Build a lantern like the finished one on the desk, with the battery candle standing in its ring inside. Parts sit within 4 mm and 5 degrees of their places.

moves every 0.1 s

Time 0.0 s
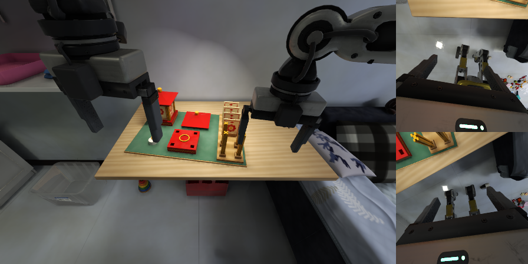C539 R540560309500600500597500477110e599503268 L467541299501600500597499478110e397500290 E512540

hold
B503500504
B510500516
B520501532
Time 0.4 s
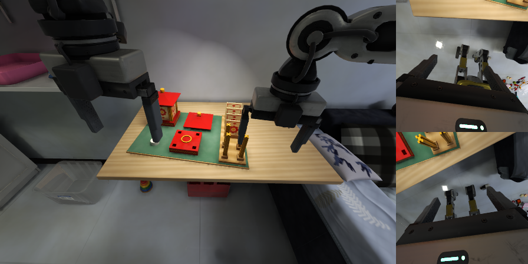C539 R539560311500600500598500478110e599503269 L466541299500600500598500479110e397500291 E512540

R499501502 B530501546
L499501501 B537502557
B542502566
L499500500 B544503570
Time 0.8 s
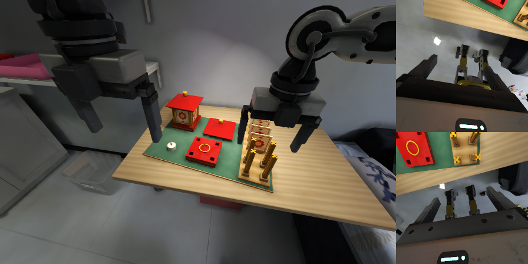C540 R533560314500600500598500481110e595503270 L461541300501600500598499482110e392500289 E512540

B545503570
R499500500 B542503566
B537502560
B530502549
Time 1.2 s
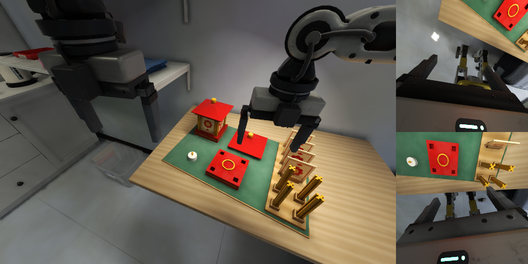C540 R535562310500600500598500481110e597505268 L463543296501600500598499482110e394501285 E512540

B522501535
R501499499 B512500519
hold
L501499499
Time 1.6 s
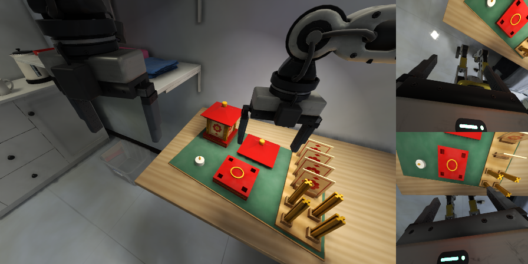C541 R541562308500600500598500478110e600505268 L468543297501600500598499478110e397502288 E512540

R501500499
hold
hold
hold
E499500
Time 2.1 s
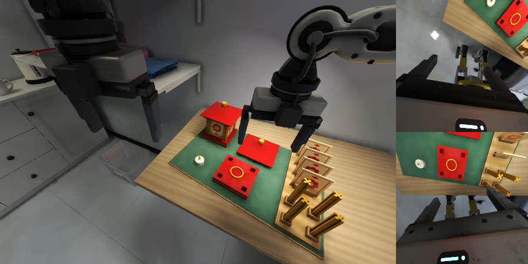C541 R541562309500600500598500478110e601505268 L468543298501600500598499478110e398501289 E512540

E483503
E455509
E422515
E401519
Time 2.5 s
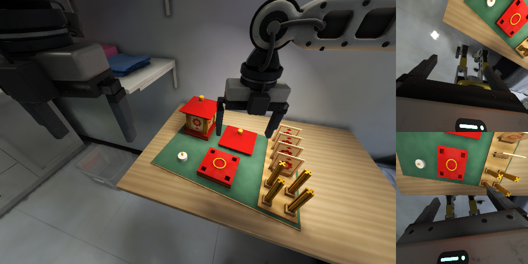C542 R532563314500600500600500493110e598506284 L462543292501600500600499494110e394502272 E501542

E398520
E417516
hold
hold
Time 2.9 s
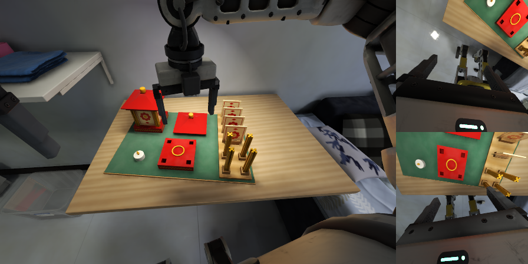C545 R497558322500600500595500531110e569501318 L440539276501600500595499531110e384497232 E481546

hold
hold
hold
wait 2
R492507501500503500496
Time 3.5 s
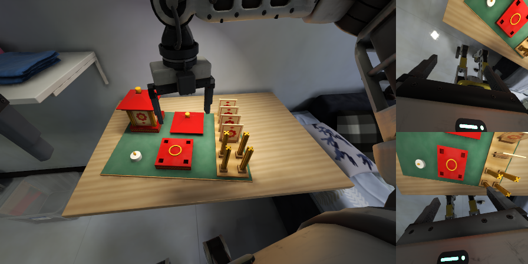C545 R494558322500600500594500533110e566501320 L438539274501600500594499534110e384497229 E481546

R483515502500506500487
R472525504500510500500
R464532505500513500490
R460536506500515500500
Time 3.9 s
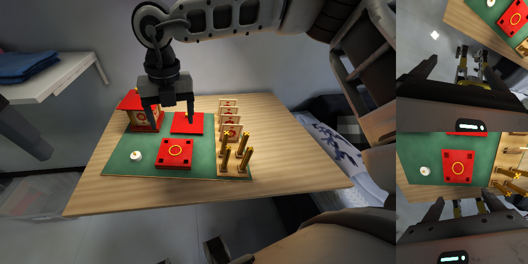C545 R483568324500600500598500520087e555504322 L438539274501600500594499534110e384497229 E481546

R459537506500516500490
R458537507500516501500
R457537507501515501490
R458538506501515500500e454522492
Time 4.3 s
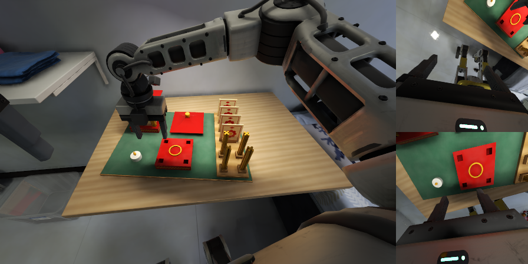C545 R465584326500600500600500497067e535514323 L439539274501600500594500534110e384497229 E481546

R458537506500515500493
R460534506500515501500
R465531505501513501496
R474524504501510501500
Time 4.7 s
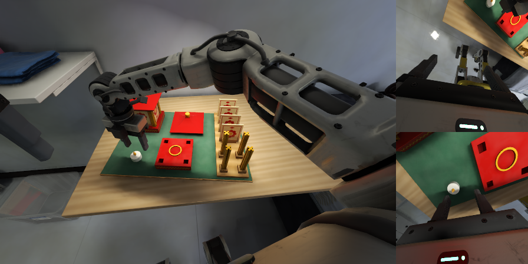C545 R448598328501600500597499476056e517525316 L439539274501600500594500534110e384497229 E481546

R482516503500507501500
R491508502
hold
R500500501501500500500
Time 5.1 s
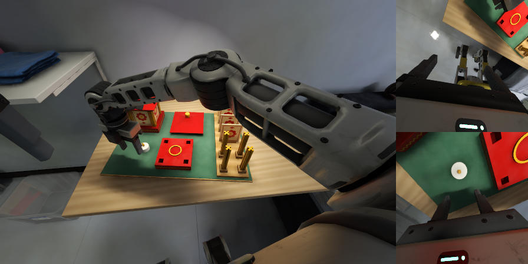C545 R444603329500600499595500470056e512530313 L439539274501600500594499534110e384497229 E481546

hold
R500499502
R503499508500504500500
R507500516500509500500
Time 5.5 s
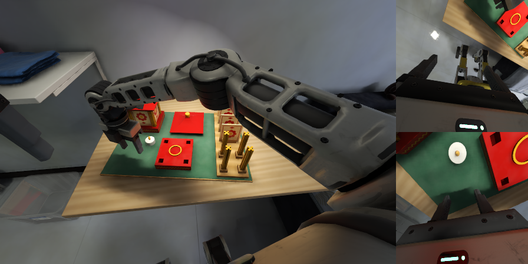C545 R444603331500600500595500468056e512529313 L438539274501600500594499534110e384497229 E481546

R511500523500513500500
R512499526500515500500
R510499522500513500500
R507500516500509500500
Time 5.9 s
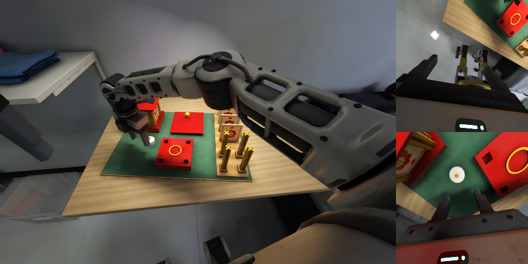C545 R448602341500600500586500450056e514530315 L438539274501600500594499534110e384497229 E481546

R504500508500505500500
hold
hold
hold
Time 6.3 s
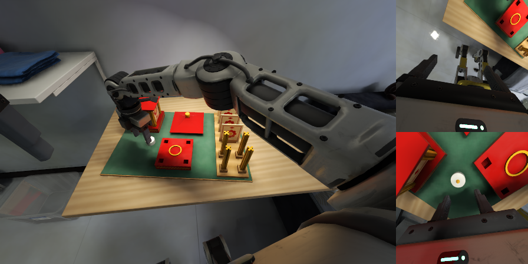C545 R449602343500600500584500446056e514531315 L438539274501600500594499534110e384497229 E481546

R501500504504502498500
R503500508507504495500
R505499511510506493500
R506498512511507492500
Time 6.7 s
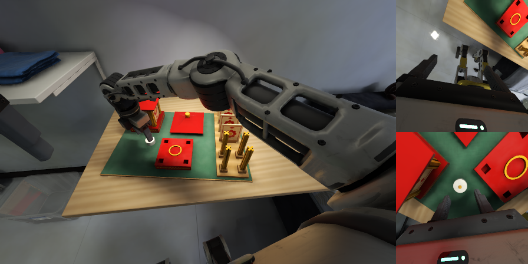C545 R451602345507599509581500441056e512530313 L438539274501600500594499534110e384497229 E481546

R505499511509506493500
R503499508506505495500
R502500504504503497500
R501500501
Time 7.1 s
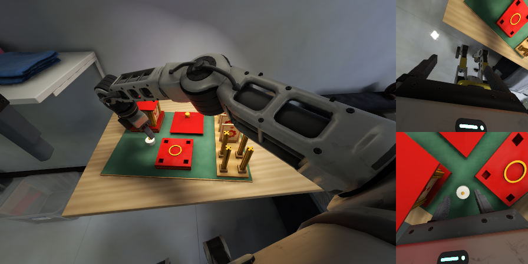C545 R452602349515597518576500435056e508530310 L439539274501600500594499534110e384497229 E481546

R500500500
hold
R500501500500500500497
R500506500
R500512500
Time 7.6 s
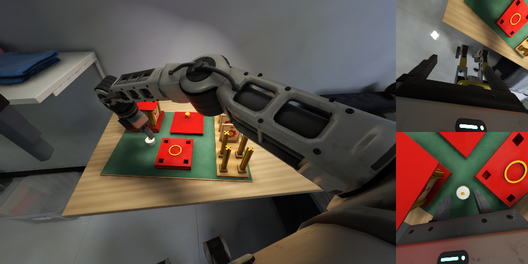C545 R452602349515597519576500435053e507531310 L438539274501600500594499534110e384497229 E481546

R500519500
R500522500
R500519500
R500513500
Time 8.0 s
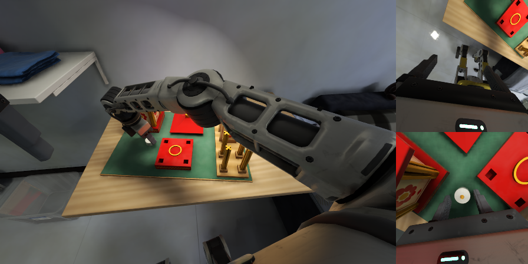C545 R452611349516597519576500435053e506537308 L438539274501600500594499534110e384497229 E481546

R500507500
hold
hold
R500500500500500500460
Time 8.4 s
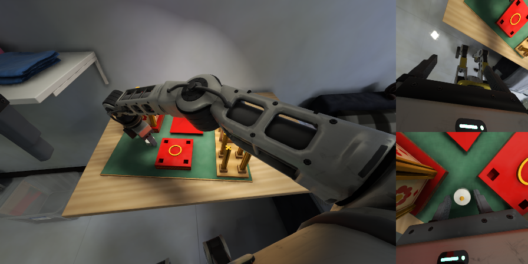C545 R452613349515597519576500435053e505538308 L438539274501600500594499534110e384497229 E481546

R500500500500500500460
R500500500499500500464
hold
hold
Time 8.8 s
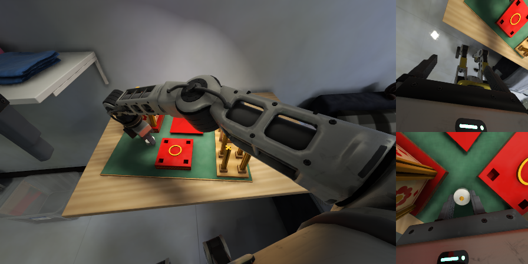C545 R452613349516597518576500435036e505538308 L438539274501600500594499534110e384497229 E481546

hold
R502491498500503500500
R506482496500507500500
R516477492500512500500
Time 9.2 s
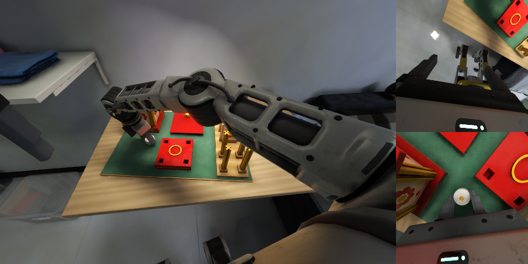C545 R454609348516597517573500432036e507535310 L439539274501600500594499534110e384497229 E481546

R525477487500517500500
R531478484500519500500
R534481481499519500500
R535485480499519500500
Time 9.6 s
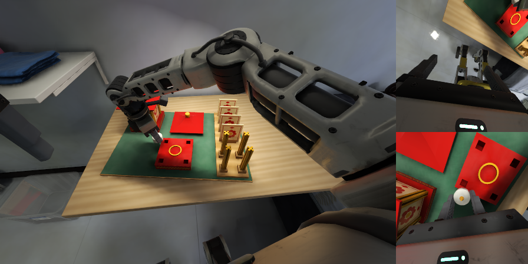C545 R466600342520597513553500415036e521522318 L438539274501600500594499534110e384497229 E481546

R535490480499519499500
R533500481499518499500
R528509484499516499500
R517514491500512500500
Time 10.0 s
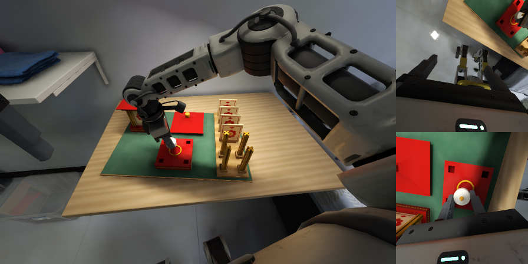C545 R480599334523597507529500404036e533517323 L439539274501600500594499534110e384497229 E481546

R507514496500508500500
R502509498500505500500
hold
R500500500500500500500
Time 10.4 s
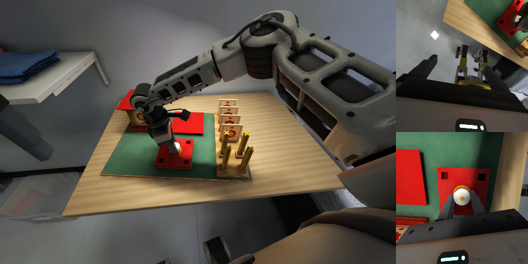C545 R482603333523597505521500402036e534519323 L439539274501600500594499534110e384497229 E481546

hold
R500501501
R500503501
R501504501
R500504500
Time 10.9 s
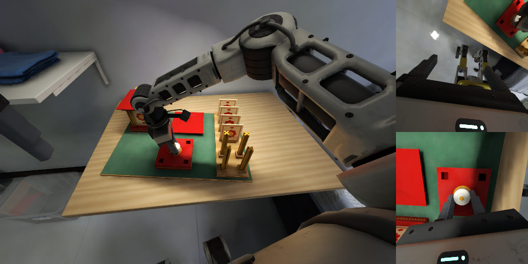C545 R482604333523597505522500402036e533519323 L438539274501600500594499534110e384497229 E481546

R500505500
R500505500
R500504500
hold
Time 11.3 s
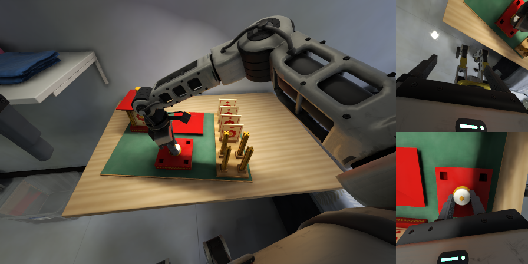C545 R482606333523597505522500402036e533520323 L438539274501600500594499534110e384497229 E481546

hold
R500501500499500501512
hold
R500501500500500500500
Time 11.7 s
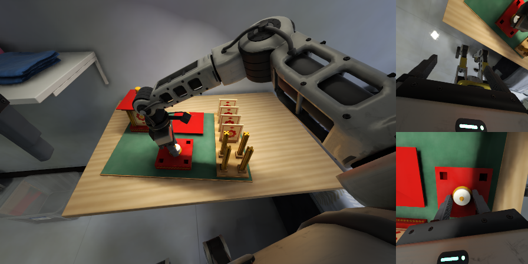C545 R482606333522597504521499402048e533521323 L438539274501600500594499534110e384497229 E481546

hold
R500496500
R501489500
R505482500500501501500
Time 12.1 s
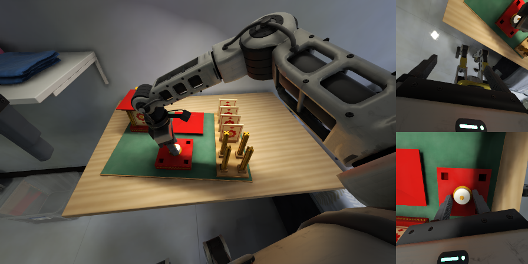C545 R482603333523597505521500402048e534519323 L438539274501600500594499534110e384497229 E481546

R514478499499503503497
R524475498499505505500
R534473498499506506497
R540473498499507506494
